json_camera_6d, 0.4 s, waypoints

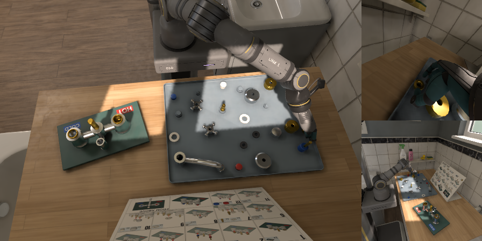R 435 33 789, 40 34 85, 13 90 -42, 21, tips 13 16 90, 14 63 91, 5 36 62. Base. Camera 1600, -3 -41 -91
{"arm": {"position": [0.435, 0.033, 0.789], "rotation": [0.907, -0.276, -0.317, 0.127, 0.900, -0.418], "gripper": 0.021, "thumb": [0.013, 0.016, 0.090], "index": [0.014, 0.063, 0.091], "middle": [0.005, 0.036, 0.062]}, "base": [0.000, 0.000, 0.000]}

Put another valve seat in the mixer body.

{"arm": {"position": [0.435, 0.040, 0.805], "rotation": [0.907, -0.275, -0.318, 0.127, 0.900, -0.417], "gripper": 0.021, "thumb": [0.013, 0.016, 0.090], "index": [0.014, 0.063, 0.091], "middle": [0.005, 0.036, 0.062]}, "base": [0.000, 0.000, 0.000]}
